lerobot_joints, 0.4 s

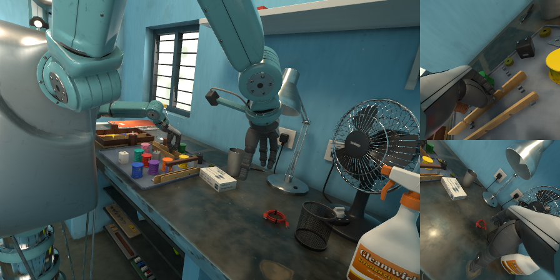R joints 24 147 -57 127 -1 15 118, 302 -500 206, 0 0 -100, 100 0 0, 96, tips 15 -12 123, 21 106 124, 4 106 125. L joints 66 17 -68 84 29 -75 56, 587 53 35, 0 0 -100, -100 9 0, 0, tips 15 -41 125, 21 -55 125, 4 -55 125. Torso joints 329. Base. Camera -135 -672 376, 79 56 -25, 60 -79 13
{"right_j1.pos": 23.6, "right_j2.pos": 146.6, "right_j3.pos": -56.7, "right_j4.pos": 126.7, "right_j5.pos": -0.8, "right_j6.pos": 15.2, "right_j7.pos": 118.0, "right_grip.pos": 100, "right_thumb_x.pos": 15.0, "right_thumb_y.pos": -11.9, "right_thumb_z.pos": 123.1, "right_index_x.pos": 21.2, "right_index_y.pos": 105.6, "right_index_z.pos": 124.3, "right_middle_x.pos": 4.1, "right_middle_y.pos": 106.2, "right_middle_z.pos": 125.3, "left_j1.pos": 65.9, "left_j2.pos": 17.2, "left_j3.pos": -68.3, "left_j4.pos": 84.0, "left_j5.pos": 29.5, "left_j6.pos": -75.3, "left_j7.pos": 56.0, "left_grip.pos": 0, "left_thumb_x.pos": 14.9, "left_thumb_y.pos": -40.7, "left_thumb_z.pos": 124.6, "left_index_x.pos": 20.6, "left_index_y.pos": -54.9, "left_index_z.pos": 124.9, "left_middle_x.pos": 4.1, "left_middle_y.pos": -55.5, "left_middle_z.pos": 125.3, "t1.pos": 329.5, "forward.pos": 0.0, "left.pos": 0.0, "turn_left.pos": 0.0}

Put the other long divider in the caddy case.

{"right_j1.pos": 23.6, "right_j2.pos": 146.6, "right_j3.pos": -56.7, "right_j4.pos": 126.7, "right_j5.pos": -0.8, "right_j6.pos": 15.2, "right_j7.pos": 118.0, "right_grip.pos": 100, "right_thumb_x.pos": 15.0, "right_thumb_y.pos": -11.9, "right_thumb_z.pos": 123.1, "right_index_x.pos": 21.2, "right_index_y.pos": 105.6, "right_index_z.pos": 124.3, "right_middle_x.pos": 4.0, "right_middle_y.pos": 106.1, "right_middle_z.pos": 125.3, "left_j1.pos": 67.0, "left_j2.pos": 17.4, "left_j3.pos": -67.5, "left_j4.pos": 85.2, "left_j5.pos": 30.5, "left_j6.pos": -77.2, "left_j7.pos": 55.6, "left_grip.pos": 0, "left_thumb_x.pos": 15.9, "left_thumb_y.pos": -51.5, "left_thumb_z.pos": 121.0, "left_index_x.pos": 20.2, "left_index_y.pos": -48.0, "left_index_z.pos": 122.2, "left_middle_x.pos": 4.3, "left_middle_y.pos": -51.6, "left_middle_z.pos": 123.8, "t1.pos": 329.5, "forward.pos": 0.0, "left.pos": 0.2, "turn_left.pos": 0.0}
